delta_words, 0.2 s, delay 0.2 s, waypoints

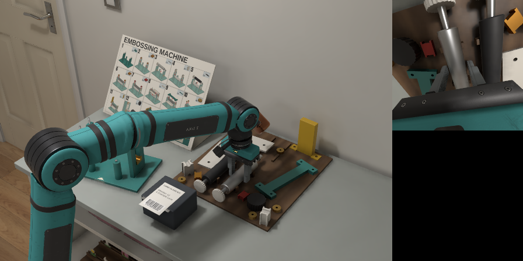R 99 1079 1277, 0 100 0, -79 0 62, 44. Base. Camera 1117, -2 58 81, 100 3 0

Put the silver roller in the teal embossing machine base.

R up 6 away 1 tipaway 0 close 18 B501500500
